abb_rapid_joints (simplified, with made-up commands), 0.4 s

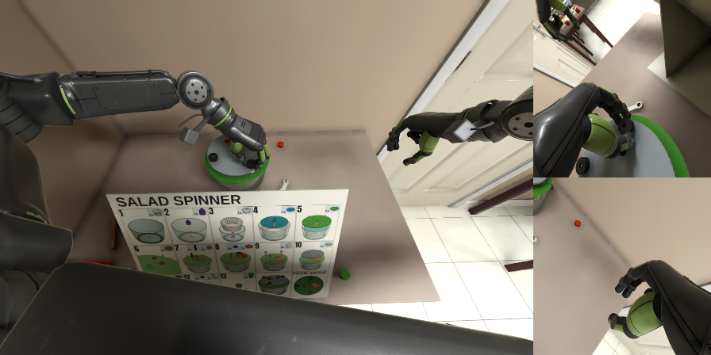R joints 97 74 -91 119 81 -59 22, 453 -267 197, 0 0 -100, 90 45 -1, 33, tips 15 23 124, 24 71 125, 7 70 125, -10 40 66, -21 39 60. L joints 96 49 -103 109 114 -51 -41, 413 101 141, 1 0 -100, 1 100 0, 18, tips 16 -29 124, 24 -63 125, 6 -61 124, -9 -40 58, -21 -39 53. Torso joints 404. Base. Head 9 56. Camera 92 10 561, 55 8 -83, 15 -99 0
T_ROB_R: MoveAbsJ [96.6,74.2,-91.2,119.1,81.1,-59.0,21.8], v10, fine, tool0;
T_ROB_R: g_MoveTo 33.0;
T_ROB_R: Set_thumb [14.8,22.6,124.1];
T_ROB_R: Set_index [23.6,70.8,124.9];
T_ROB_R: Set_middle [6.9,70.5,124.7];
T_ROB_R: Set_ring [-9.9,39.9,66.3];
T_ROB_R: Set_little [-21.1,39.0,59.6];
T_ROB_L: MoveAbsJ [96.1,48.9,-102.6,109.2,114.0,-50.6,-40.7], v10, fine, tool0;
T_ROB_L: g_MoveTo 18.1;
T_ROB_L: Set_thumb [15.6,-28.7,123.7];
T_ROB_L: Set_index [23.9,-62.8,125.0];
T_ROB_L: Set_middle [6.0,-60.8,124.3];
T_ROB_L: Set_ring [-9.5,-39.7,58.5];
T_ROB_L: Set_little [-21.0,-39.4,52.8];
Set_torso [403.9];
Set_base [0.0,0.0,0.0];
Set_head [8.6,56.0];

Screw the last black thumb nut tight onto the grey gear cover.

T_ROB_R: MoveAbsJ [96.5,74.3,-91.3,119.2,81.0,-58.9,21.9], v10, fine, tool0;
T_ROB_R: g_MoveTo 33.1;
T_ROB_R: Set_thumb [14.6,22.3,124.1];
T_ROB_R: Set_middle [6.8,70.6,124.7];
T_ROB_R: Set_ring [-9.9,39.9,66.1];
T_ROB_R: Set_little [-20.8,38.9,59.6];
T_ROB_L: MoveAbsJ [90.3,34.7,-95.2,89.3,126.9,-82.6,-89.0], v200, fine, tool0;
T_ROB_L: g_MoveTo 3.0;
T_ROB_L: Set_thumb [16.5,-45.0,118.8];
T_ROB_L: Set_index [22.4,-53.7,122.2];
T_ROB_L: Set_middle [5.8,-54.5,121.7];
T_ROB_L: Set_ring [-10.5,-41.5,56.6];
T_ROB_L: Set_little [-21.0,-40.3,51.5];
Set_torso [404.7];
Set_base [0.1,0.0,0.0];
